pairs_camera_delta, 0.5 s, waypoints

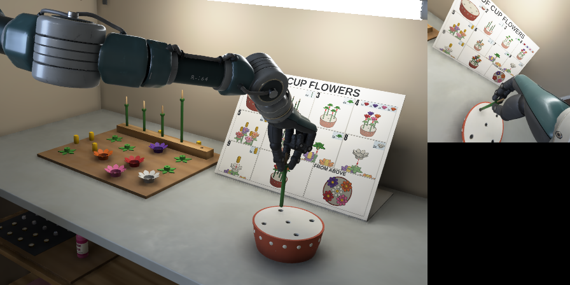R 142 42 1016, -1 93 37, 68 -27 68, 5, tips 15 37 124, 24 56 125, 6 58 125, -10 43 56, -22 42 51. Base. Camera 543, 3 -94 -34

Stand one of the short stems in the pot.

position x=-1 y=+8 z=+2 grip=-5 thumb thumb_x=+0 thumb_y=+9 thumb_z=-3 index index_x=-1 index_y=-5 index_z=-2 middle middle_x=+0 middle_y=-6 middle_z=-3 ring ring_x=+0 ring_y=+0 ring_z=+0 little little_x=+0 little_y=+0 little_z=+0
